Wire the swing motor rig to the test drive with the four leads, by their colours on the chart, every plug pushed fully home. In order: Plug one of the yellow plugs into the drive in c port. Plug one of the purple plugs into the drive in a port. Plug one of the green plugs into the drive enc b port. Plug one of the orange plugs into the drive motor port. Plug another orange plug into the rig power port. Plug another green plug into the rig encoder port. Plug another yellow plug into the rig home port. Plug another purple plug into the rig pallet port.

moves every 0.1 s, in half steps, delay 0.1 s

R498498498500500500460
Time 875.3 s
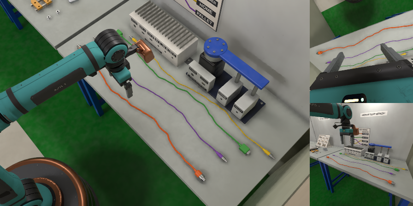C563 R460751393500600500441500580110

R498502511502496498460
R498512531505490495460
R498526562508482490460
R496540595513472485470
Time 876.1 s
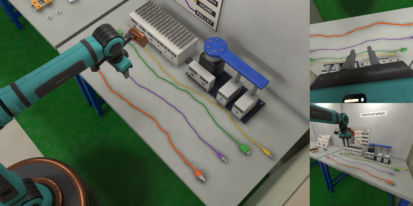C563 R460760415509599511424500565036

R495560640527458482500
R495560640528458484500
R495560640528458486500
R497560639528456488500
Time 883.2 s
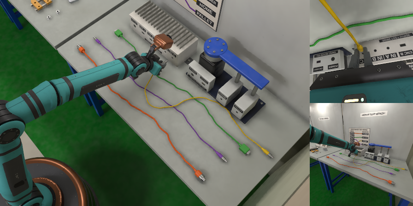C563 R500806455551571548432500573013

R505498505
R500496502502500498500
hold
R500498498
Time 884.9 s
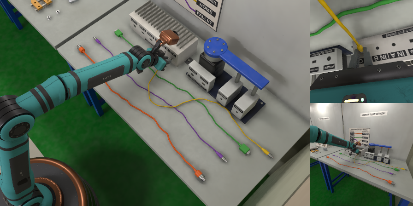C563 R506806461554571545436500577013

R515496513
R514496511
hold
hold
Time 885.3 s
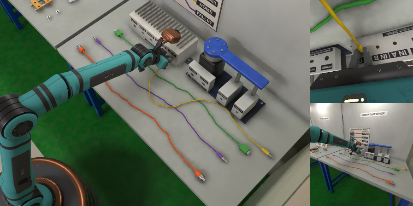C563 R508806462554572544436500577013

R502496502
R497496496
hold
R497496496
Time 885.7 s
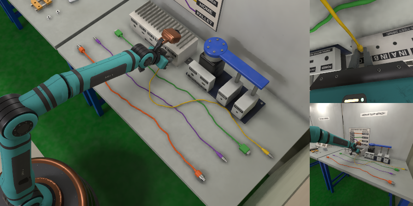C563 R508806462554572544436500577013

R497496496
hold
hold
R497496496500500500514
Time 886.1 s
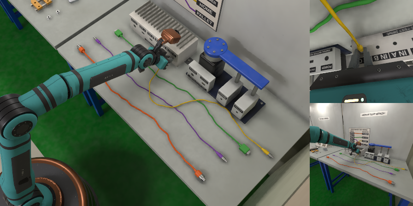C563 R508806462555571545436500577013

hold
hold
hold
R495488495500496500500
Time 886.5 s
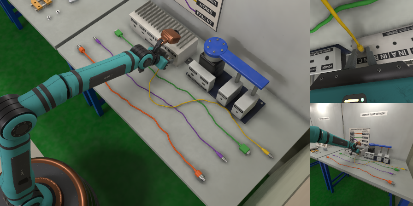C563 R508806462555571545436500577027

R486470489500490500500
R468450482500480500506
R447434478500468500500
R427436490500458500500
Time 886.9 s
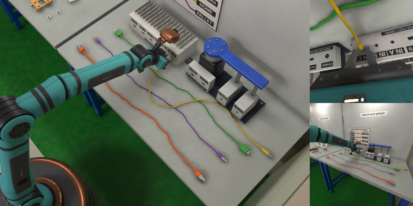C563 R506803461553571547433500574033

R410454507502450500500
R400476530500448500500
R394494543500446502500
R390500550500446502500
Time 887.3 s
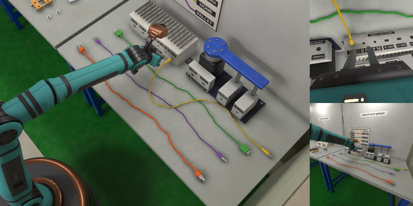C563 R493795461540571559417501555033

R388502550500446502500
R386504551502448502500
R388504550500448502500
R386504551500446502500
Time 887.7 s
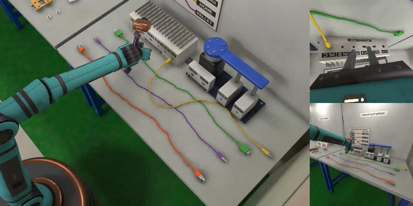C563 R476795470521571567404501529033

R386504551500446502500
R388504550500446502500
R388506550500446502500
R388506550500446502500
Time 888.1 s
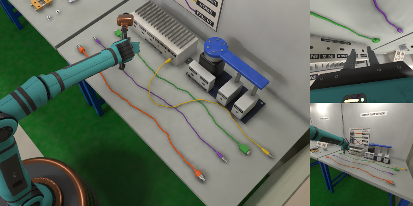C563 R458796478500571571400501500033

R387506548500446502500
R387504548500448502500
R387506546500448502500
R391512548500448502500
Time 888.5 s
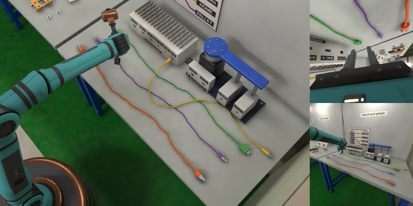C563 R440797487480571568404501471033

R399522546500446502500
R417536543500450502500
R435548535498456502500
R460548526498466502500
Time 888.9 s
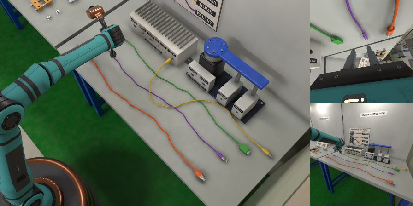C563 R424800495461571559417501445033

R478534514
R491516506500490500500
hold
hold
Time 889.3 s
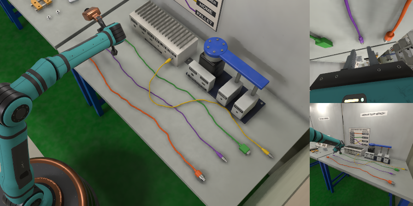C563 R419807499452571552426500433033

hold
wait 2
R493508503
R483522509
R475536517500502500500
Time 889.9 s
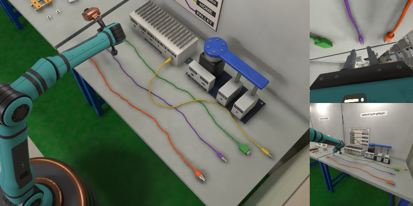C563 R418807499452571552426500433033

R473542519
R477540517
R482536512
R489524506
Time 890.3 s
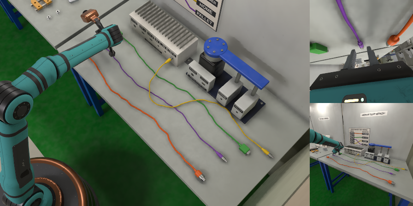C563 R415814502453571552426500433033

R494512503
R498504500
hold
R500498498500500500467
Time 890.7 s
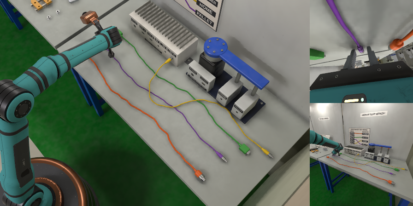C563 R413818503453571552426500433033

hold
hold
hold
R501494496500502500500
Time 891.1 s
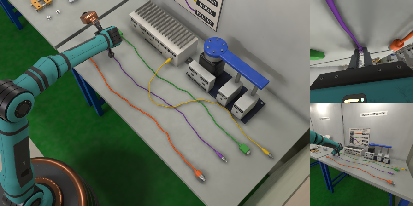C563 R413818503453571552426500433013

R511480494500510500500
R522464488500522500500
R537444481500534500500
R548434474502544500500
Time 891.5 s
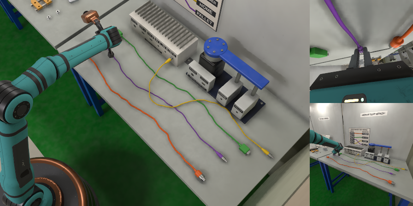C563 R415815503456571555421499438013

R557434470502550500500
R565444469502552500500
R573456465500552498500
R582470462500552498500
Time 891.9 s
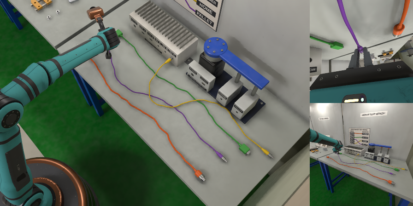C563 R424805498472571565408499461013

R587482457500552498500
R591490454500554498500
R593494453500554498500
R595496453500554498500
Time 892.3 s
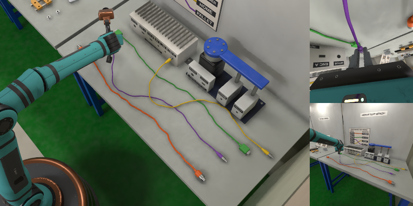C563 R438803491492571570401499490013

R593496453502552498500
R595496453502552498500
R594498451500554498500
R595498453500554498500
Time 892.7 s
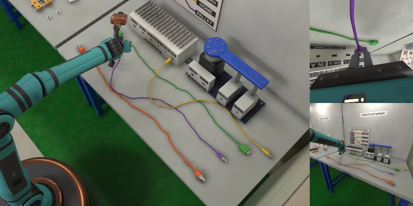C563 R453803484513571570402500519013

R594498451500554498500
R595498453500552498500
R593498455500552500500
R588502462500552500500
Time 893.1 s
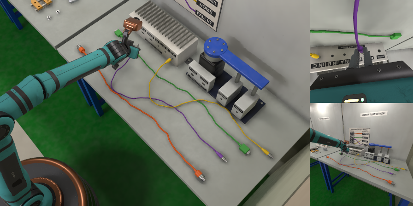C563 R469803476533571563412499547013

R579514478500552498500
R569524497500546498500
R556524516500534498500
R543518524500522498500
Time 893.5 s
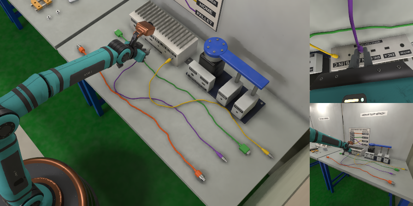C563 R481805473548571551428499569013

R529508521
R517502513
hold
hold
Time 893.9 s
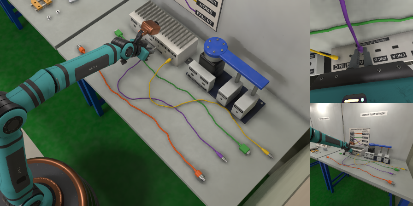C563 R486807476552571548433500574013

hold
hold
R502496502
R507496505
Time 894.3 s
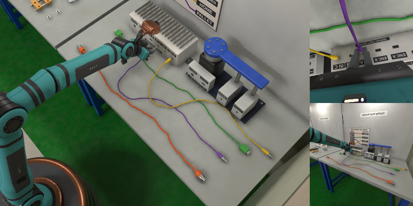C563 R486807476552571548433500574013

R510496508
R512496508
R510496508
R512496510500500500500
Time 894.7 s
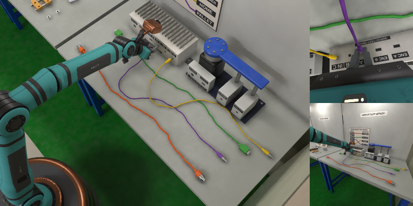C563 R488807478552571548433500574013

R512496512
R515498513
R517496515
R518496517
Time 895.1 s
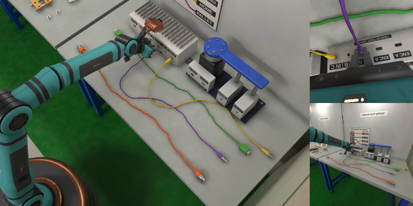C563 R490807480552571547433500574013

R515496513
R515498513
hold
hold
R502496502
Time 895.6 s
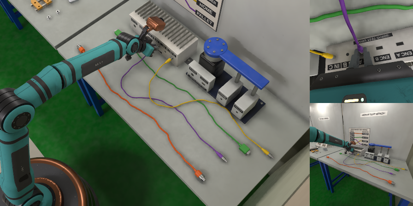C563 R491807481551572547433500574013

R497496496
hold
R497496496
R497496496
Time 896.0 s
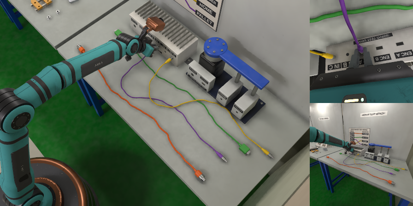C563 R491807481552571548433500574013

hold
hold
R497496496500500500514
hold
hold
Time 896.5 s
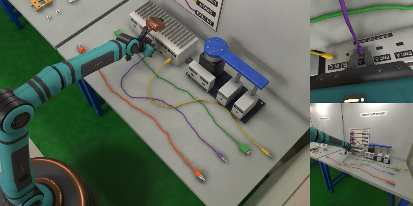C563 R491807481552571548433500574027

hold
R495488495500496500500
R488472488500490500500
R474452483500480500500
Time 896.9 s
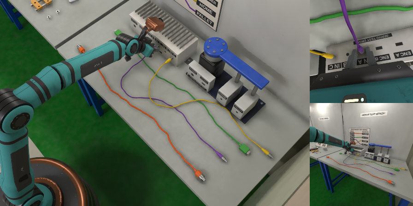C563 R491807480552571548432500573027

R461438479500470500500
R451440487500460500521
R445452500500454500500
R442472517500452502500
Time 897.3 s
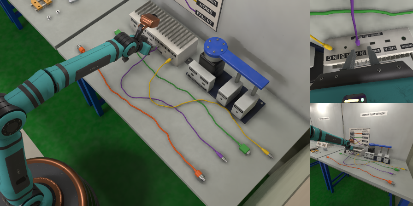C563 R485798478543571556421501561046

R441488530500450502500
R440496538500450502500
R441500542502450500500
R441500542502450500500
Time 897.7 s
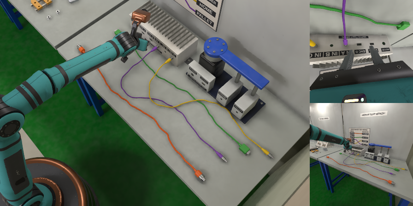C563 R475796483526571565407500537048

R441502542502450502500
R441502542500448502500
R441504542500448502500
R441504542500448502500
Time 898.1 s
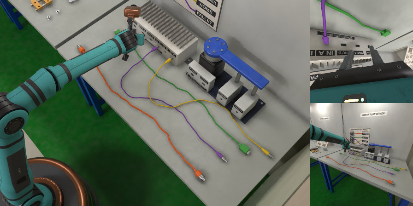C563 R466796490508571570401500510048

R441504540500450502500
R443506540500450502500
R443506540500450502500
R444508539500450502500
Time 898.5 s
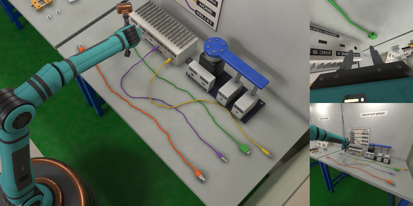C563 R457797497488571569402500482048

R447512541500450502500
R453518540500450502500
R459528539500450500500
R468534537500452500500
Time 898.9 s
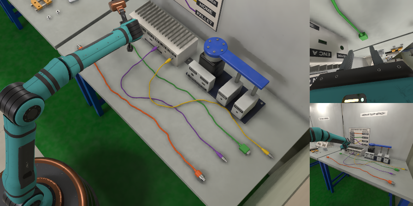C563 R449800504469571564410500456048

R478540535500456500500
R487536527500466502500
R493524516500478502500
R497510505
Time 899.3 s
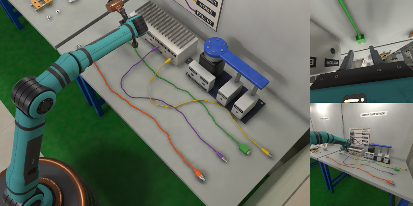C563 R445806510455571555423500436048

hold
hold
hold
R494510503
R487524507
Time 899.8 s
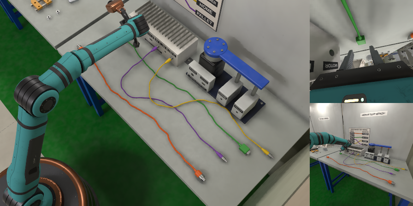C563 R445807510453571553425500434048

R482538512
R480542512
R482540510
R485534507500498500500
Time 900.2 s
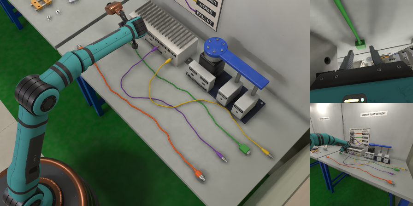C563 R442813512453571553425500434048

R491524506
hold
R498504500
hold
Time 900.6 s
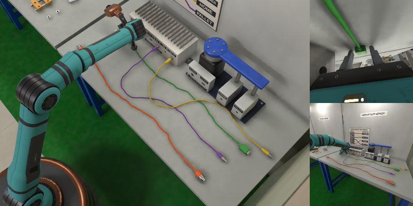C563 R441818514453571553425500433048

R500498498500500500460
R500498498500500500460
R500498498500500500462
hold
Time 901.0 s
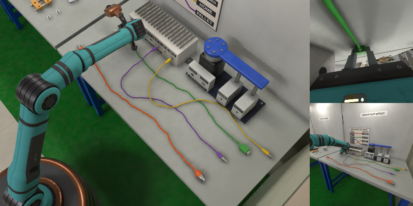C563 R441818514453571553425500433029

R503490493500506500500
R508478488500518500500
R512464479500532500500
R517452474500542500500
R523448469500548498500
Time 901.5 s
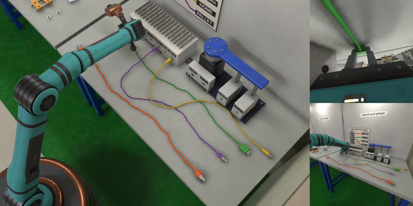C563 R442816513457571556421499439028

R528450466500550498500
R530456464500550498500
R534460463502550500500
R535466461502552500500
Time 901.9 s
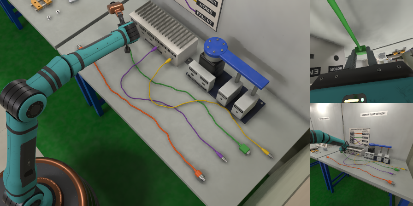C563 R446808508473571565407499463028

R539472458502552500500
R540476455500552498500
R542484453500550498500
R544490453500550498500
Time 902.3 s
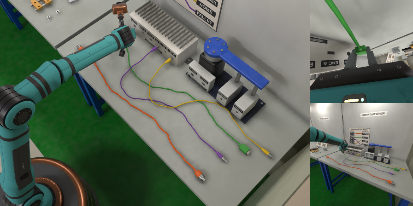C563 R452804502493570571400499490028

R545492450500552498500
R547496450500552498500
R547496450500552498500
R547498450500552498500
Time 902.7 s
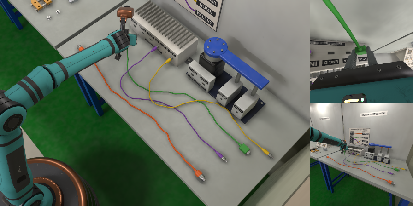C563 R459803494513571569402499519028

R548498452500550498500
R546500454500550498500
R545502461500550498500
R544512473498552500500
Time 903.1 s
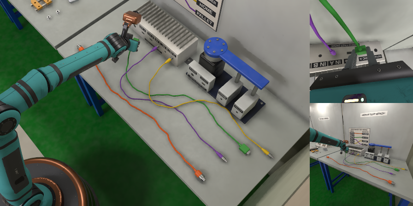C563 R467803486532571563411500546028

R541520492498550500500
R540522508498542500500
R539518521500530498500
R531508523500518498500
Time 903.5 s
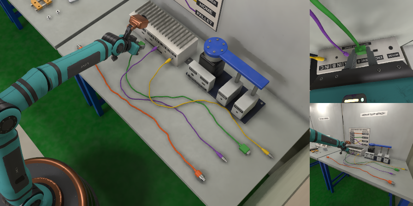C563 R473806484547571552427499568028

R521502516
hold
R504496501
hold
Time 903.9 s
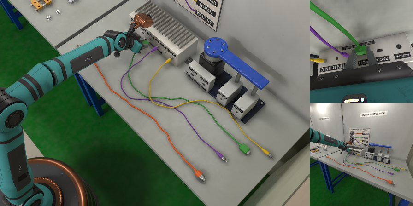C563 R478807487552571548432500574028

hold
hold
R502498502
R505496505
R509496506
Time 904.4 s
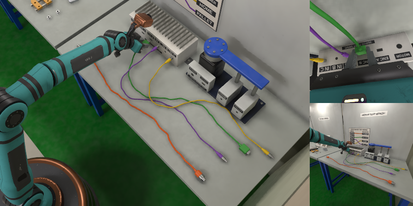C563 R478807487552571548432500574028

R509496506
R511498506
R510498508
R512496510
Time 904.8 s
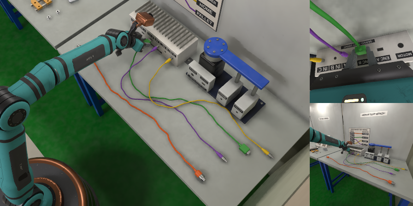C563 R480807489552571547432500574028

R512496512
R514496511
R515496513
R514496511
